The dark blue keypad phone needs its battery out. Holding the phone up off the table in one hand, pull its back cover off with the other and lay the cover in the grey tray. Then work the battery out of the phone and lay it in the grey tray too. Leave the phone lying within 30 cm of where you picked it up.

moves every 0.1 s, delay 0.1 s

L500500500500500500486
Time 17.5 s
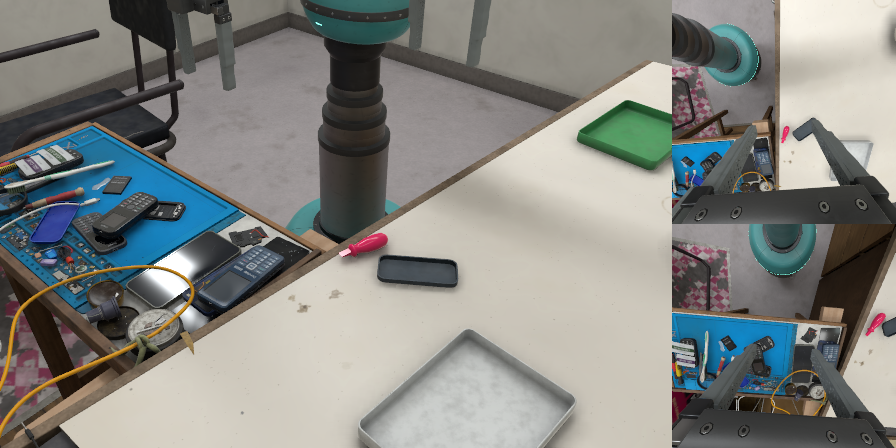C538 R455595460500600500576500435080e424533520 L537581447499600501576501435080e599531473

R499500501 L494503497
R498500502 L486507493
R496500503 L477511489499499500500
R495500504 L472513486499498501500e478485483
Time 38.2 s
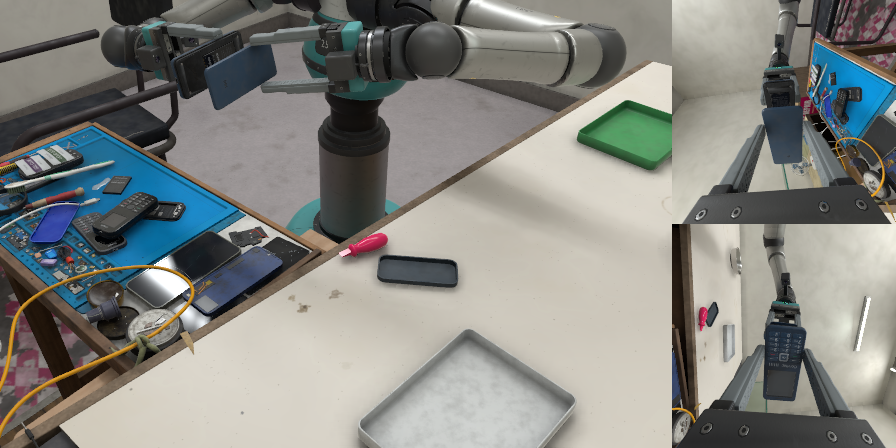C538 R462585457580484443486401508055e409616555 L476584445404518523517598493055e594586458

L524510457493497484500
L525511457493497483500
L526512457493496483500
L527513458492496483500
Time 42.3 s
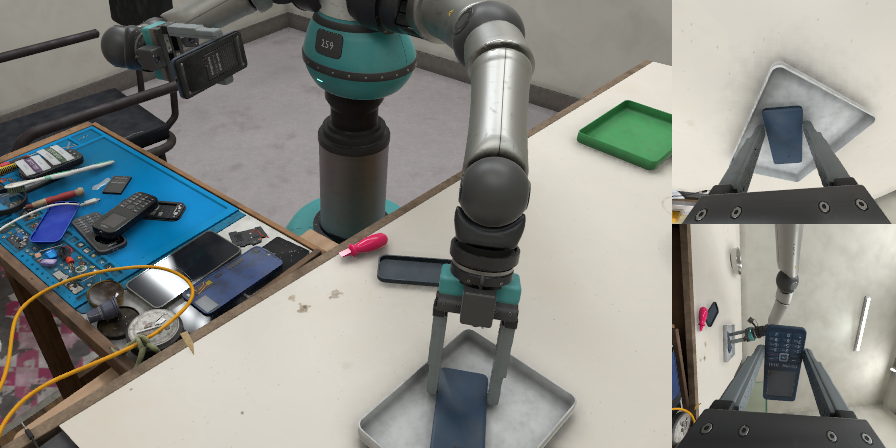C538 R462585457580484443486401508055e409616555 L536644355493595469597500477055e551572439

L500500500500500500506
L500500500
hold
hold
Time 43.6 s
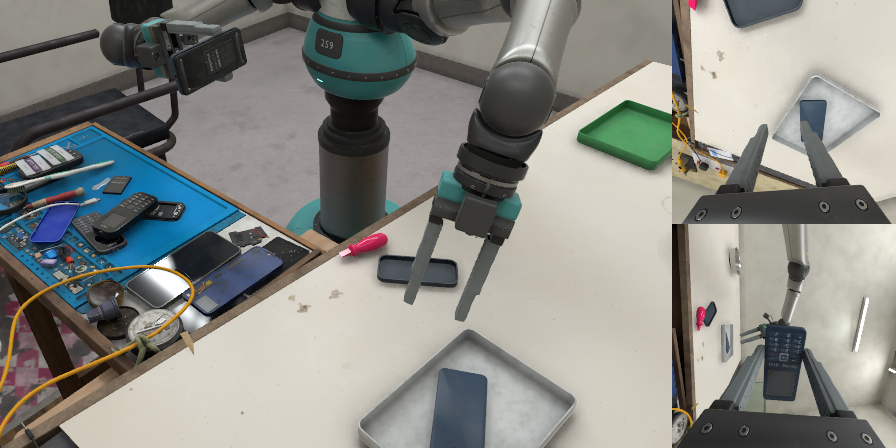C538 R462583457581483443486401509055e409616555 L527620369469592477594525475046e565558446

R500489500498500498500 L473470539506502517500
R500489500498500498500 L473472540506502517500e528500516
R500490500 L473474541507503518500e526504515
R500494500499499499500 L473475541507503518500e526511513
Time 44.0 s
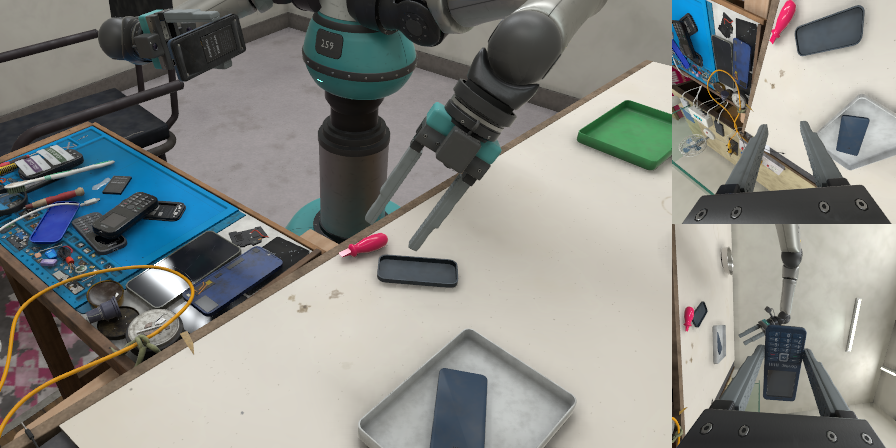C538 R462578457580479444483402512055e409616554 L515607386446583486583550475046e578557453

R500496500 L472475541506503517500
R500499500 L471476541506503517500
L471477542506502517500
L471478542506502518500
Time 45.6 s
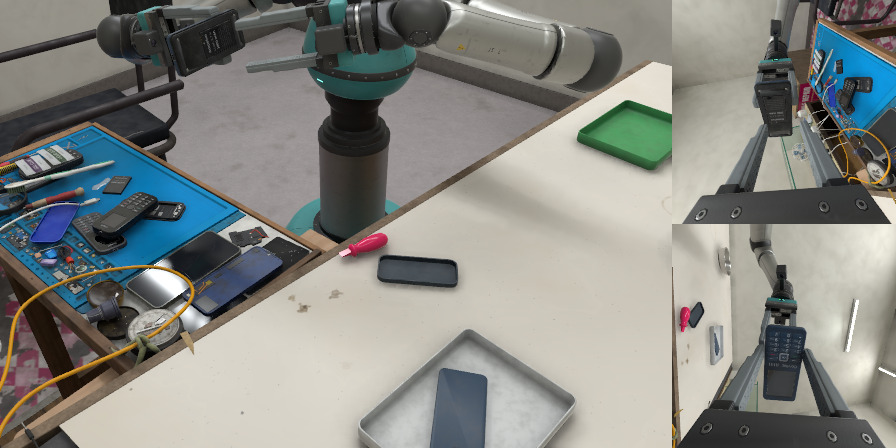C538 R462577457581479445482402512055e409615553 L470578449402518511517598491046e592587456

L493501504e490509494
L499501500
hold
hold
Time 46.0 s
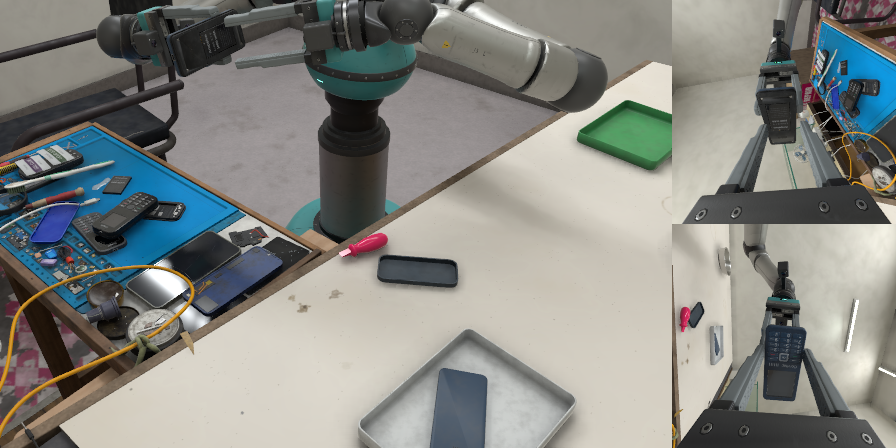C538 R462577457581479445482402512055e409616553 L466578452402517510516598491046e587593453

hold
L499500501
L497500502
L495499504
L495499504500500501500
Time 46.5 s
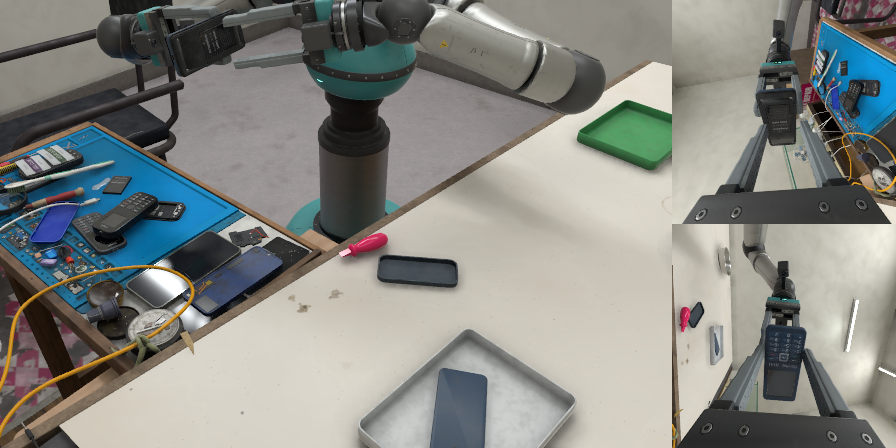C538 R462577457581479445482402512055e409616553 L465578453402518510517598491046e586593452

L495500503
L497500501
L498500500
hold
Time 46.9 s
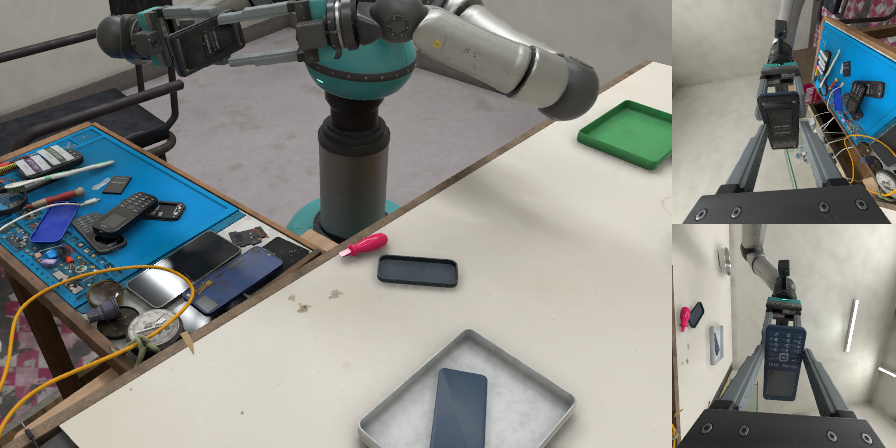C538 R462577457581479445482402512055e409616553 L463578454402517510516598491046e584595451

hold
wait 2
L499500502
L498501503
L497501503
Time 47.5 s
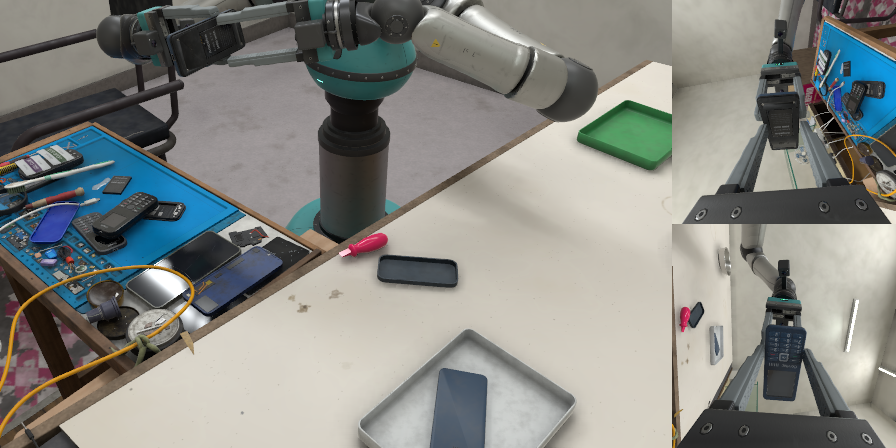C538 R462577457581479445482402512055e409616553 L463578454402517510516598491046e584595450

L496500502
L495500503
L495502504
L495502504500501500500
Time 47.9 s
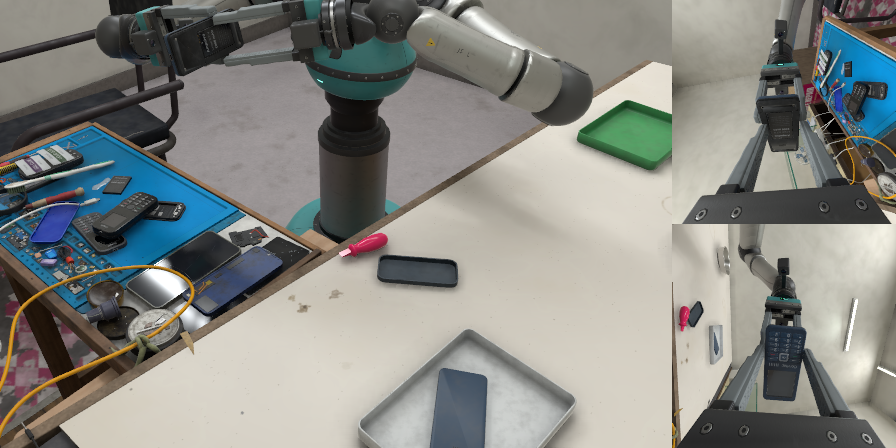C538 R461577457580478445482402512055e409616553 L462578455402517510516598491046e582596449

L495502505500501500497
hold
hold
hold
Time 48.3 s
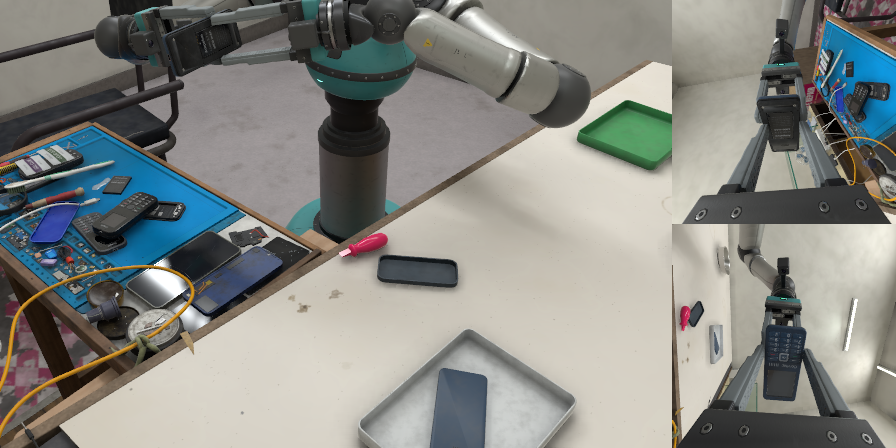C538 R461577458580478445482402512055e409616554 L461578455402516510515599492044e581597449

L495502504500501499497
L494503505
hold
L496503505500501499497
hold
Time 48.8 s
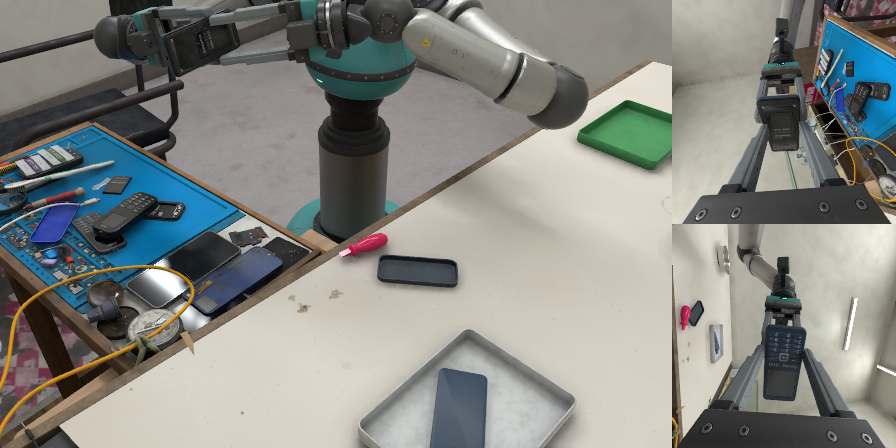C538 R460577458580478444481403512055e409616554 L460578455402516509515598492044e580597449

hold
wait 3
L496502505500502499496
hold
hold
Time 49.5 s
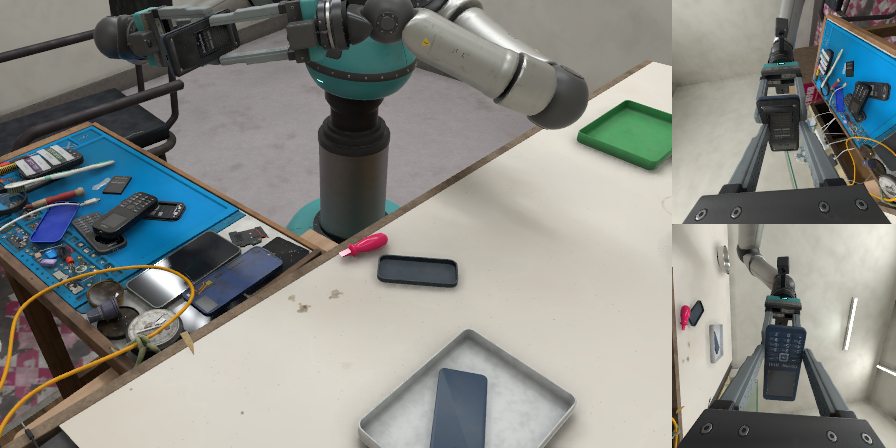C538 R460577458580478444481403512055e409616554 L460578455402516509515598492043e580597449

hold
L496502505500501500506
hold
hold
hold
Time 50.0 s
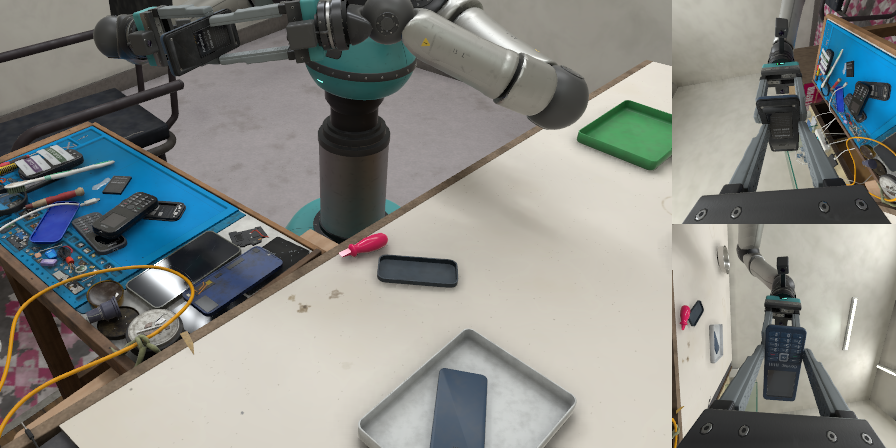C538 R460577458580478444481403512055e409616554 L460578455402516509515599492042e580597449

L497502505500502499505
hold
hold
hold
L496502505
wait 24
L496502505500501499510
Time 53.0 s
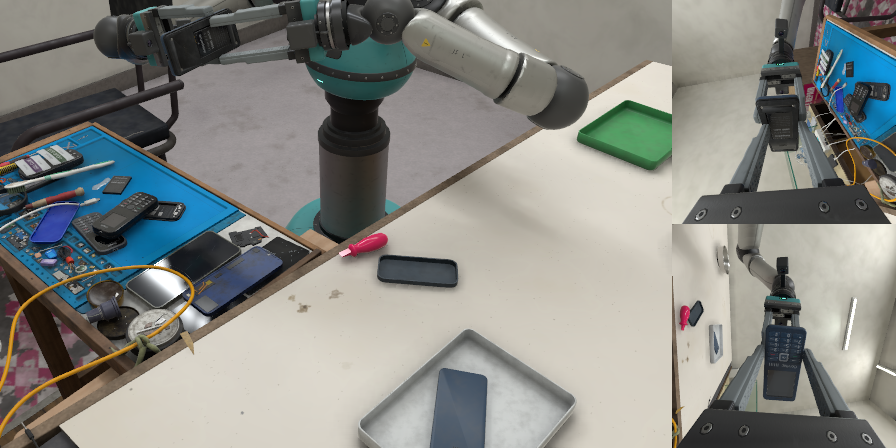C538 R460577458580477444481403512055e409616554 L460578455402516510515598492041e580597449

hold
hold
hold
hold
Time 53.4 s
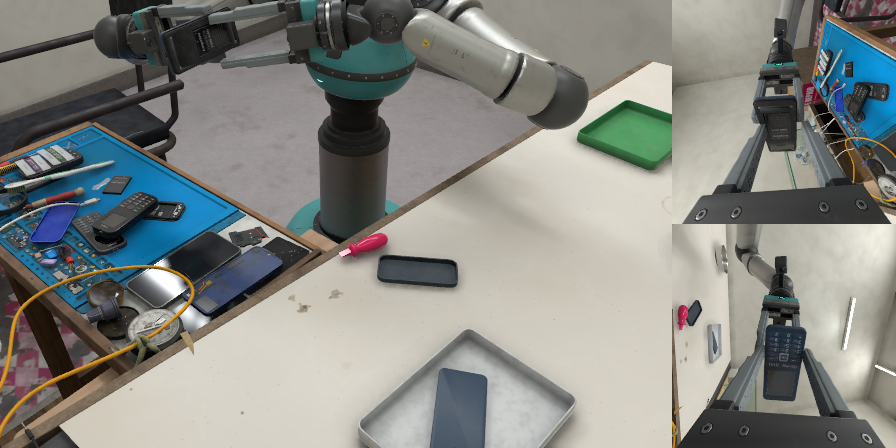C538 R460576458580477444481403513055e409616554 L460579455402516509516598492050e580597449

L496501505500502500496
hold
hold
L497502505499501499496
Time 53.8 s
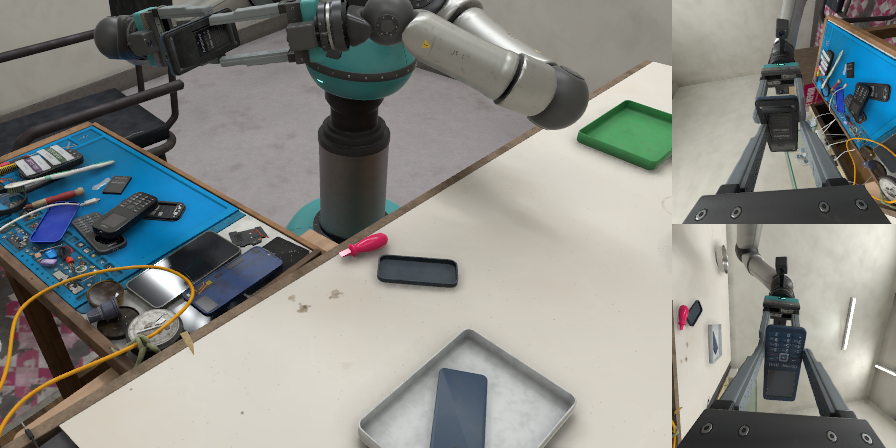C538 R460577458580477444481403513055e409616554 L460578455402516510515599492046e580597449

hold
hold
L496502504
hold
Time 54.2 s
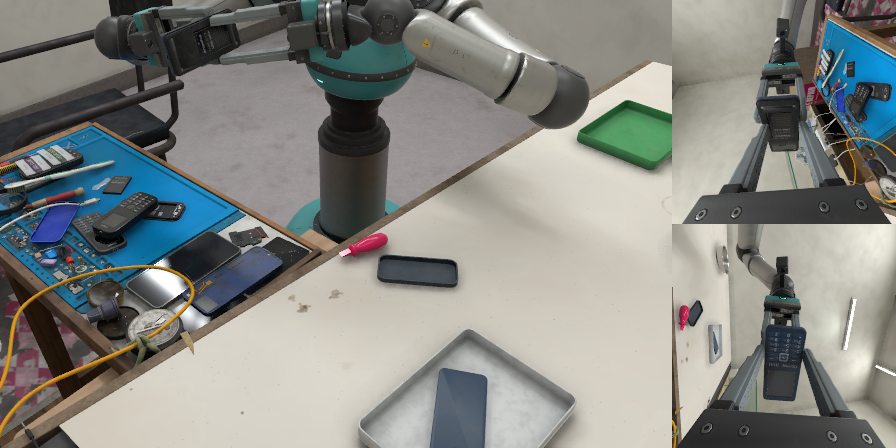C538 R460577458580477445481403513055e409616554 L460578455402515509515599492043e581597449

L499502503
L503501500499502499497
L506500498
L507499496500501499497
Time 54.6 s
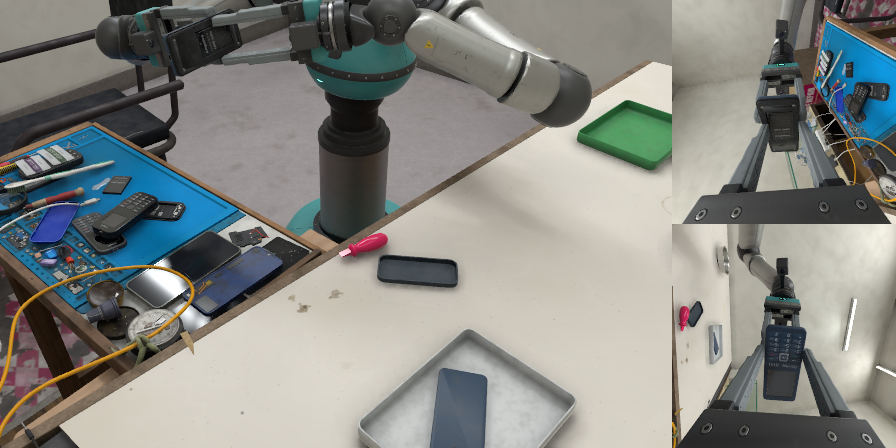C538 R461577458580477445481403513055e409616554 L461578455402516510515599492042e581597449

R502500499501500502500 L506499496503500499500
R500500500502500503500 L504498497507500500496
R500499500503500504500 L502500498512500499500
R501499499504500506500 L502500498516501499496
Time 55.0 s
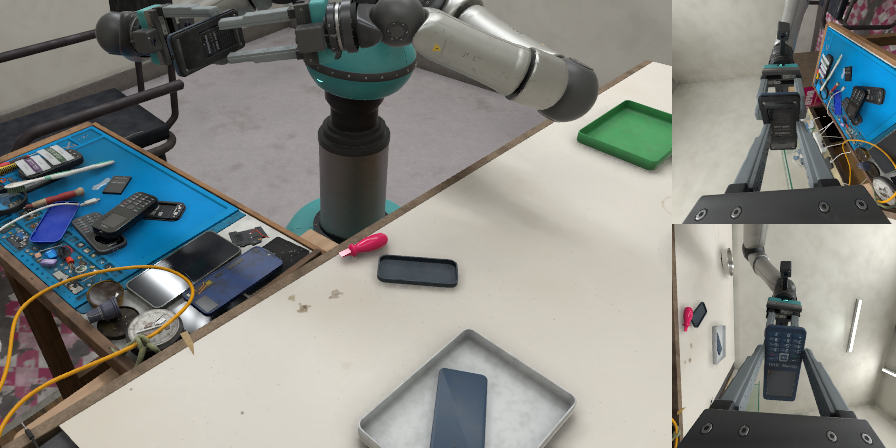C538 R462577457581481445485402510055e408614553 L463578454402516512516599499036e584595451

R501499499504500507500 L502500498517501500500
R501499500505500508500 L502500499517501500496
R500499500505500508500 L501500499517501500500
R501499499504500507500 L501500498517501500496
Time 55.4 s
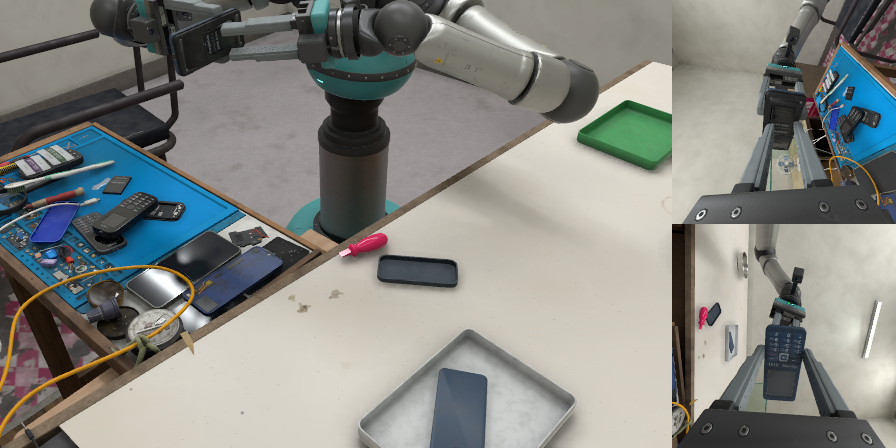C538 R462577457582493444494400504055e406607553 L464578453402513517516597520028e585596451

R501499499503500505500 L500501498517501500500
R500499500502501503500 L499500499517501499496
R499500500501501502500 L499500500517501499500
L498501500517500500496
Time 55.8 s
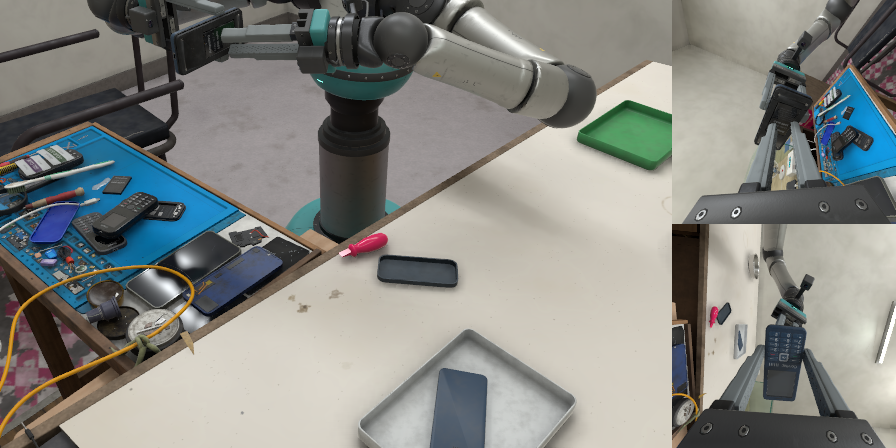C538 R463576457582502443502400499055e404602553 L464578452403508521517587547020e584598451

L498501499516500500500
L498501500513501500500
L499500500508500500500
L500500501503500500500
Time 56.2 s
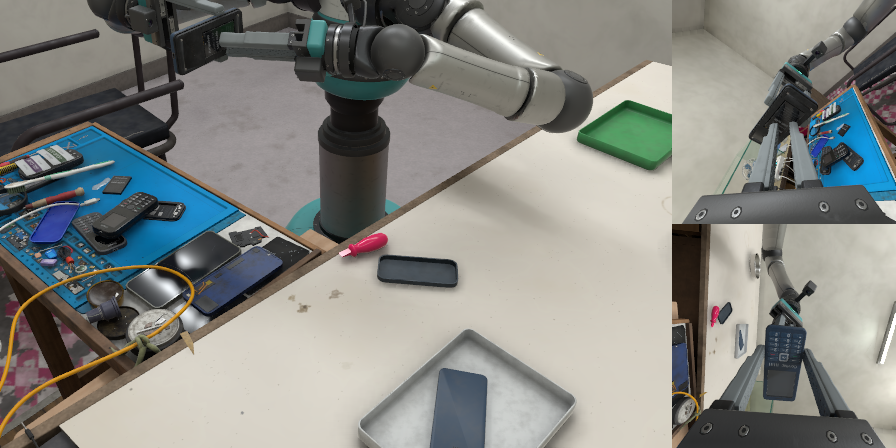C538 R463576457582503443503400499055e404602553 L464578452403504523518575563016e583600451

L500500501
hold
L500500500500500500531
R500500500500499499500 L501500500497500500500
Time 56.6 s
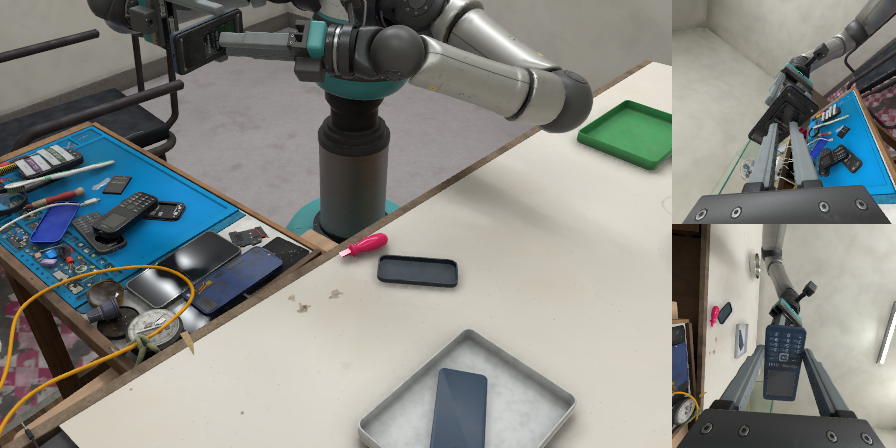C538 R463576457582503443503400499055e404602553 L463578452403503523518574565016e583600451

R500500500499499498500 L502500499493500500500
R500500500497500496500 L503499498488499500500
R500500500497500495500 L504498498484499500500
R500500501497500495500 L505497498482500499500
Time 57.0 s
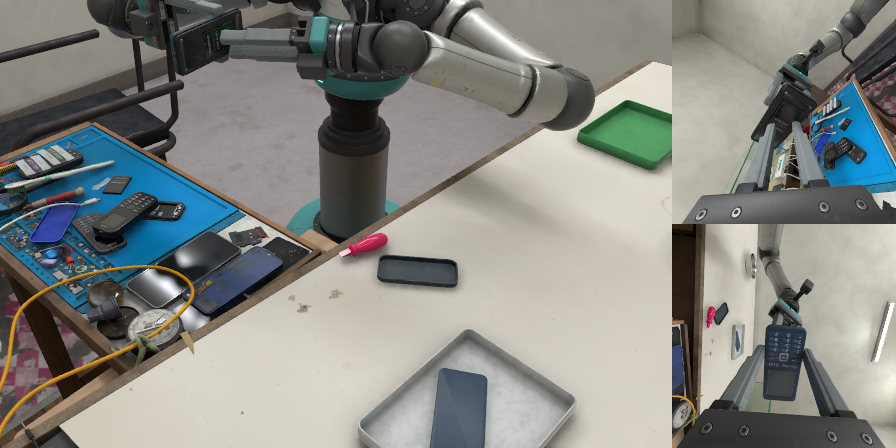C538 R463577457583498444499400502055e405604552 L464578452403506522517581555028e584599452

R499500501496500495500 L505497498482500499500
R500501501496500494500 L503496499481499500500
R500501500496500494500 L501496501481499500500
R500501500497500494500 L499497502482499499500
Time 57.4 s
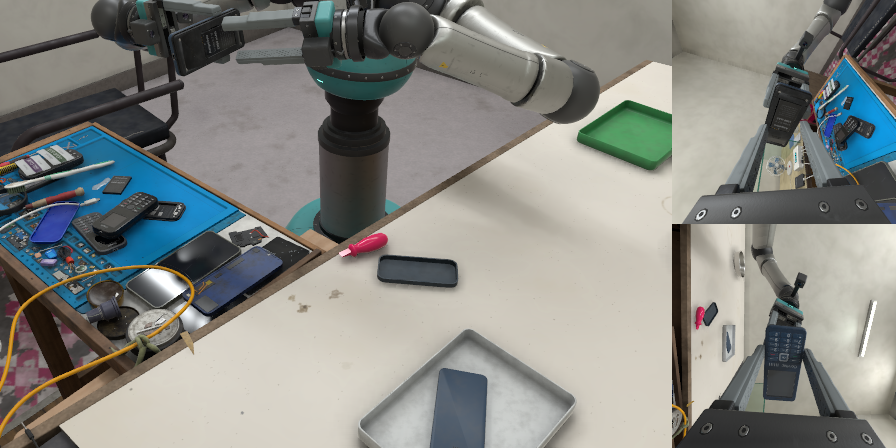C538 R462577457582489444491401507055e406609553 L466577451403512519518594531047e585597452

R499500500497500495500 L497498503482499499500
R500500501497499496500 L496499503482499500500
R500500501497499496500 L496499502482500500500
L496499502484500499500
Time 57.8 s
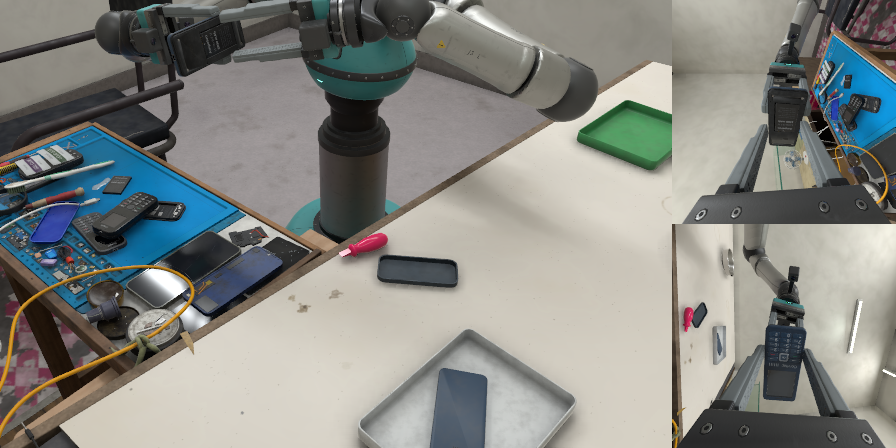C538 R462577457581480445483402511055e408615553 L465576452402518513518598504047e584595451

L497500502488499499500
L499500501493499500500
hold
L500500500
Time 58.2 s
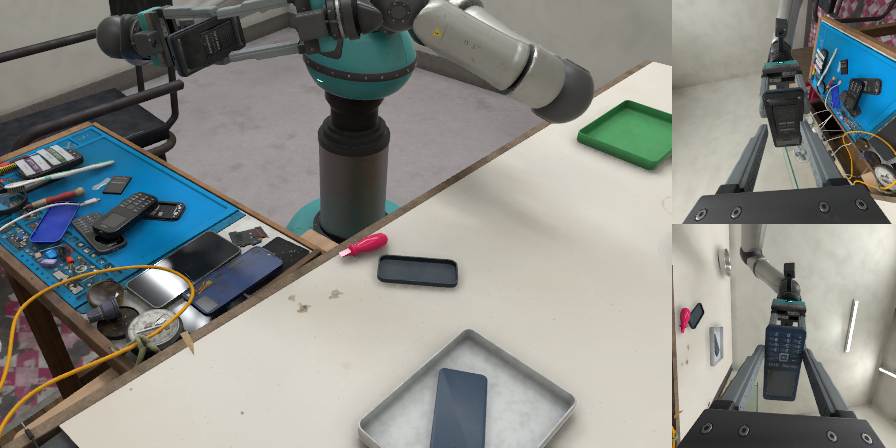C538 R462577457581478446482402512055e409616553 L464576453403520510519598489047e582595449

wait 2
L500500502
L500500503
L499500503
L498500502
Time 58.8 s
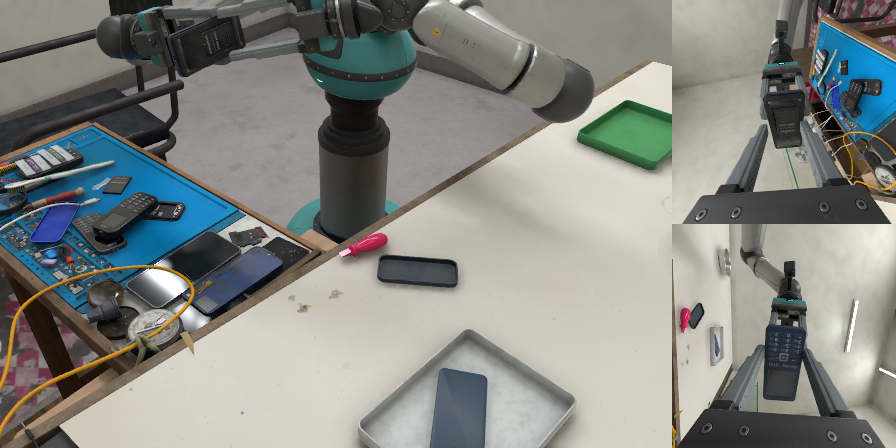C538 R462577457581479446482402512055e409616553 L464576454403520510519598489047e582595449

L498500501500501500500
hold
hold
hold
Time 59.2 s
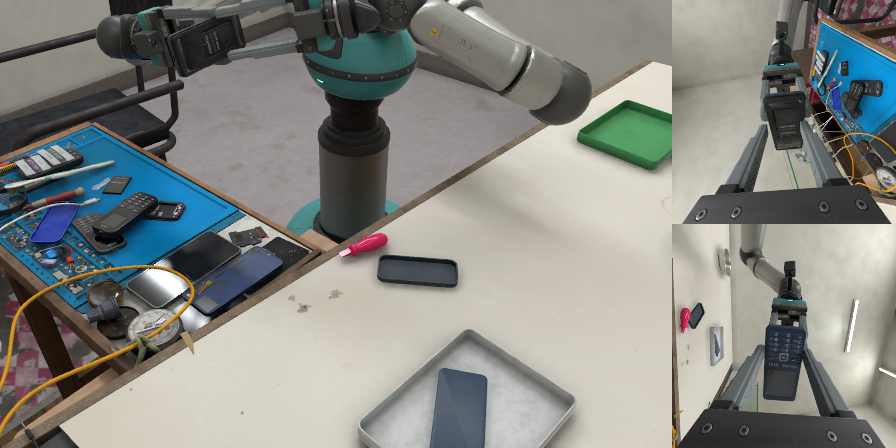C538 R462577457581479446482402512055e409616553 L463576454403520510519598489047e581596449

hold
L498501501
L497501501
L496501502
L496501502
L495501503
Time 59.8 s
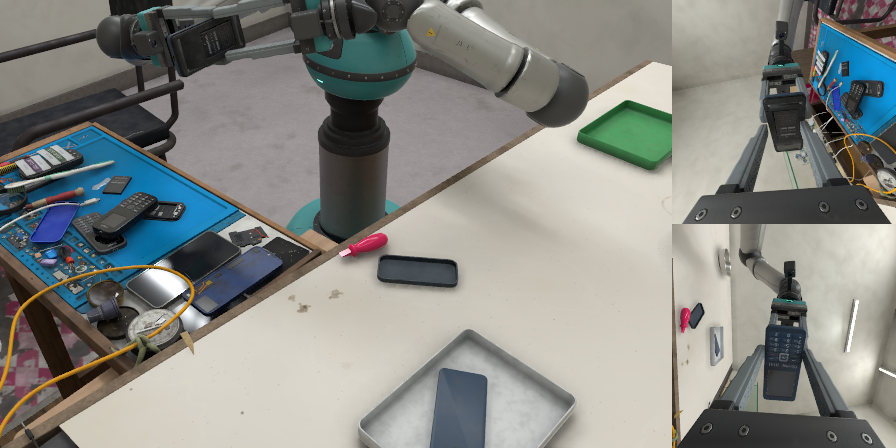C538 R462577457581479446482402512055e409616553 L462576455403520510519598489047e580596448

L494501504
L494502505501500501500
L495502505501500501497
hold
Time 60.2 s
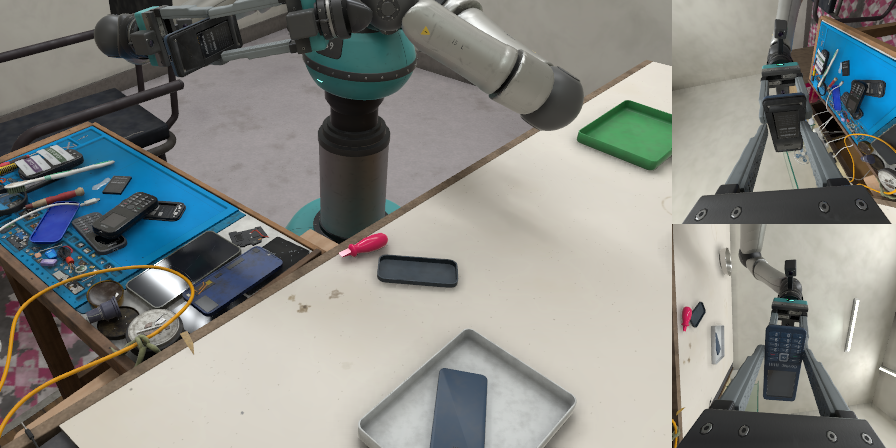C538 R461577458581479445483402511055e409616553 L461576455403520509519598489047e578597447

hold
L496501504
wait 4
L495501505501501501497
L494501506
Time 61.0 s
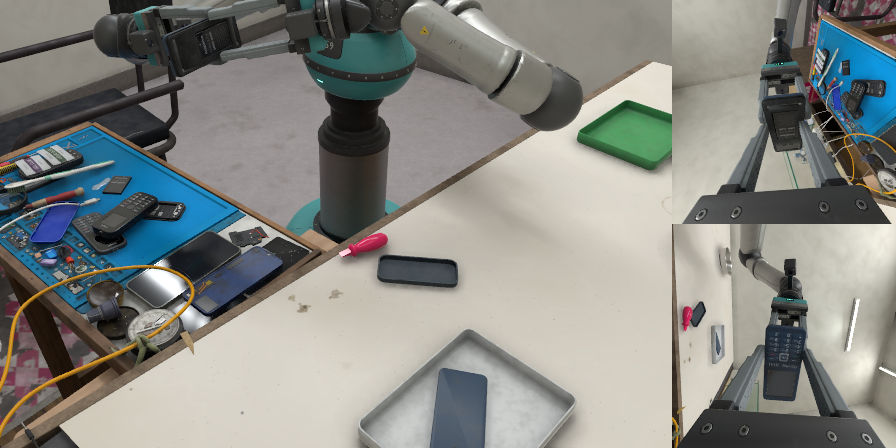C538 R460577458581479445483402511055e409616554 L460577455403520509519597489045e578597447

hold
L495501506501502501497
hold
hold
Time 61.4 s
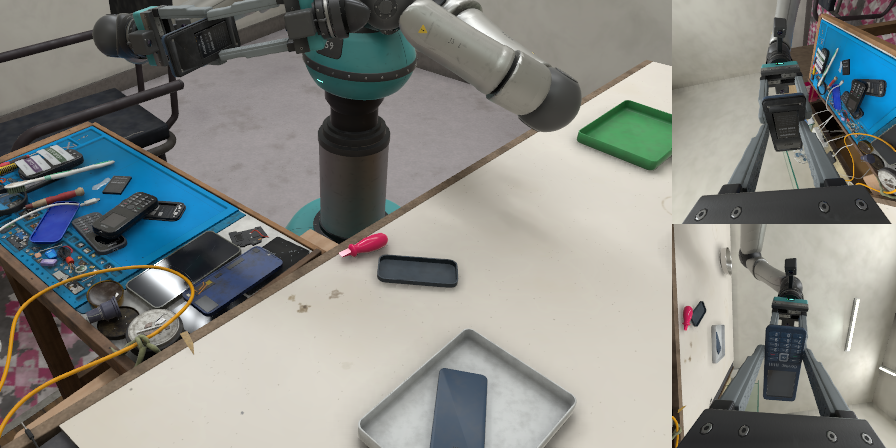C538 R460577458581479445483402512055e409616554 L460577455403521509520597489043e577597447

L496502506502501501497
hold
hold
L495501505501502501500
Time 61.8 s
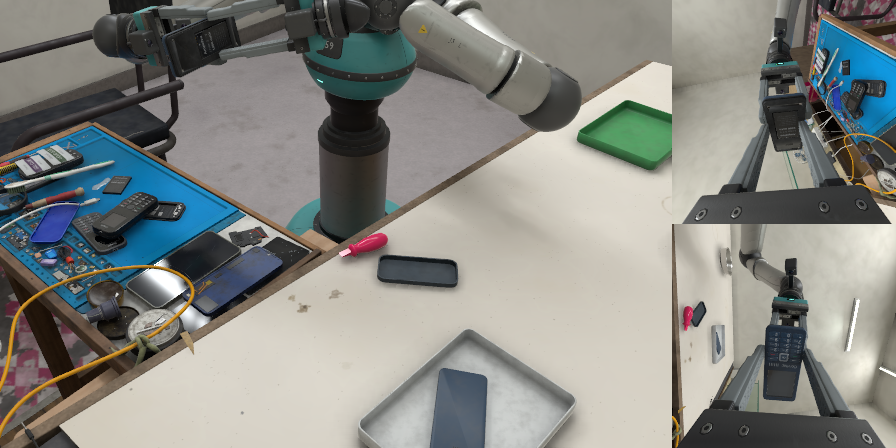C538 R460577458581479445483402511055e409616554 L460577455403521508520597489043e577597447

hold
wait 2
L496502506501502501496
hold
hold
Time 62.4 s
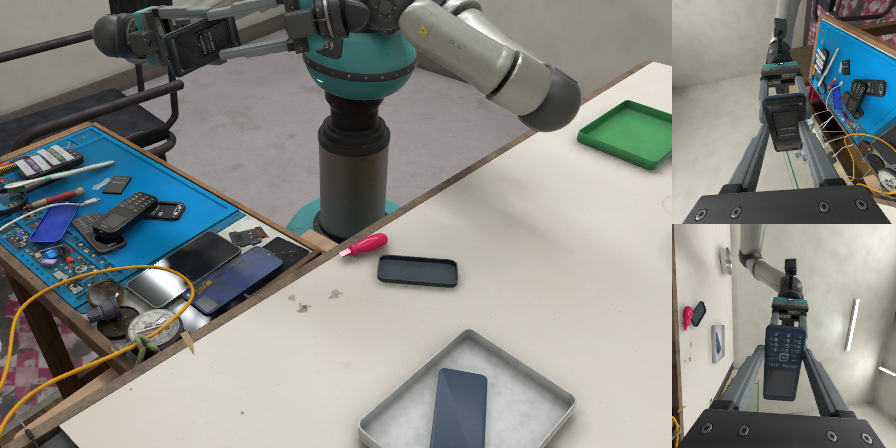C538 R460577458581479445483402512055e409616554 L460577455403521509520597489043e577597447

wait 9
L495501506502501501505
L494502506
L494502506501502501505
hold
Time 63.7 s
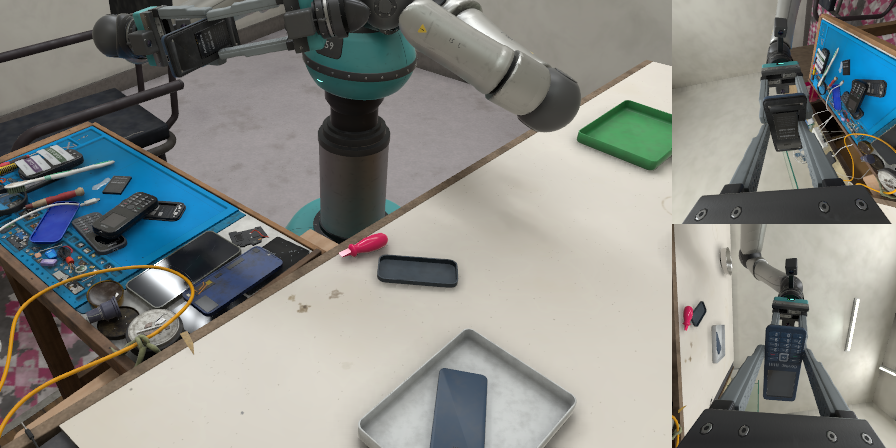C538 R460577458581479445483402511055e409616554 L460576455403521508520597489041e577597447

hold
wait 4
L495502506501502501510
hold
hold
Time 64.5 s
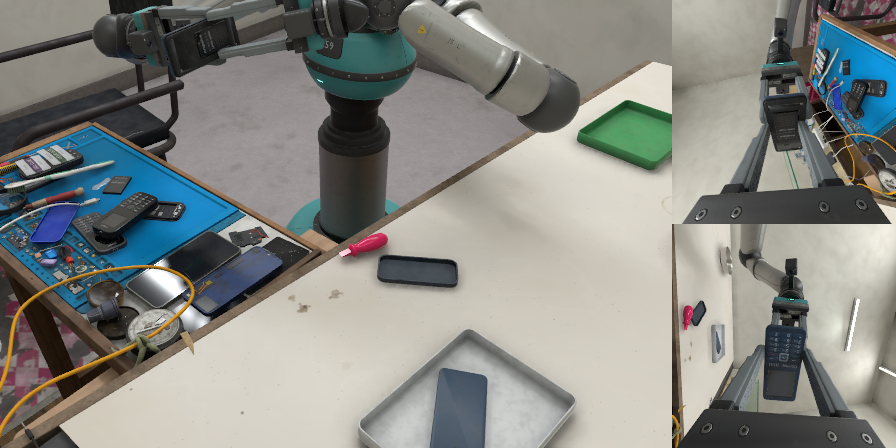C538 R460578458581479444483402511055e409616554 L460576455403520509519597489045e577597447

hold
hold
L498504504502501501495
L502502502
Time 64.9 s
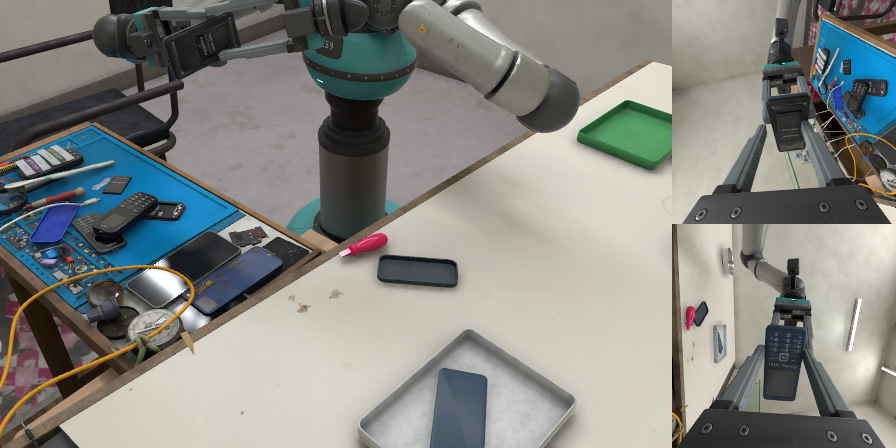C538 R460578458581480444483402511055e409616554 L460576456403520509519597488050e576597446

L506500499502501501494
L508499497
R503499498500500500500 L507499497504501500500
R500499499501500502500 L505500497508501500495e507496504
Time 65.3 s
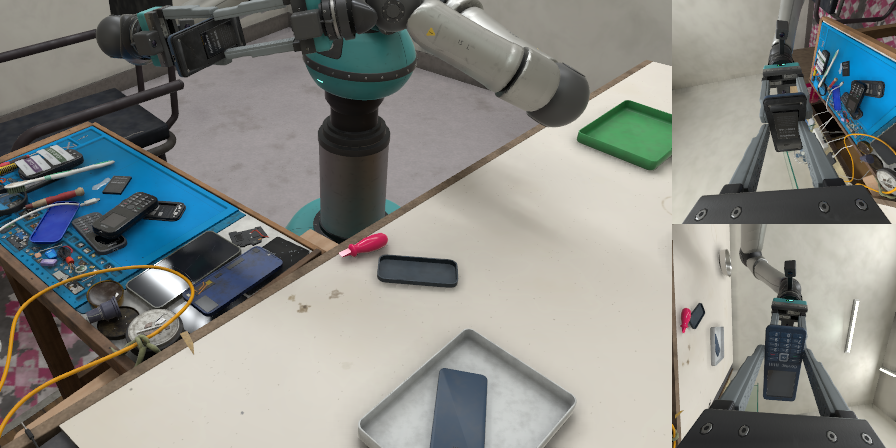C538 R462577457581479446482402512055e409616553 L463576455402520510519598490040e580596448

R500500500503500505500 L502500498513501501500e505497503
R500500500504500507500 L502500498516500501495
R501499500504500507500 L502501498517500500500
R501498499505500508500 L502502498518500501495
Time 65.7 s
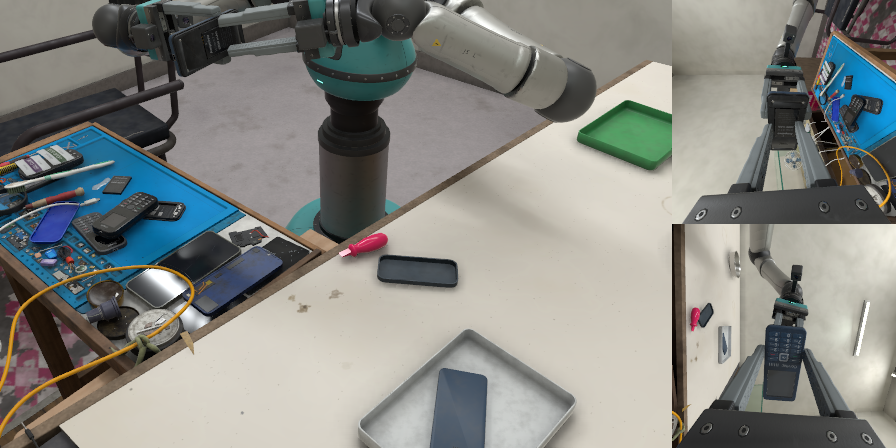C538 R462577457582487445490401507055e407612552 L464576454402517514518598510032e583595450

R501499499505500508500 L501502498518500501500
R501499500504500507500 L501502498517501500495
R500499500503501505500 L500502499517501500500
R500499499502500503500 L499503499518500501495
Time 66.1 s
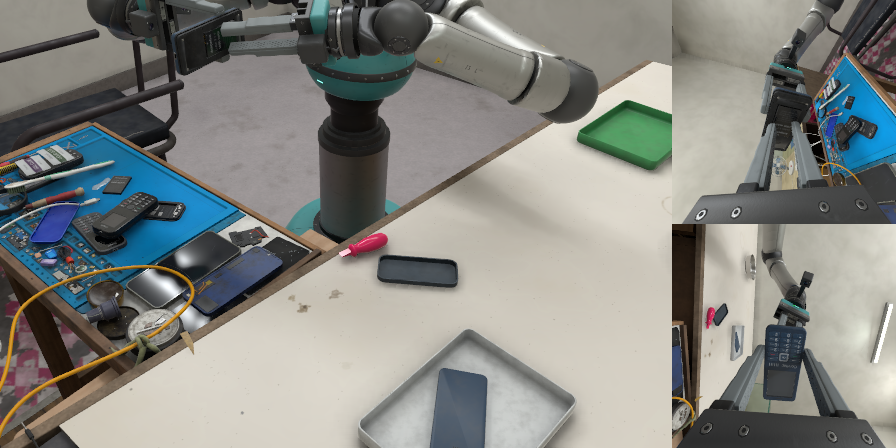C538 R463576457583500444501400501055e405605552 L464577453402512519518592535022e584596451

R500500500501500502500 L499502499518500501500
R500500500 L498502499517501500500
L498502500515501500500
L498502500513500500500
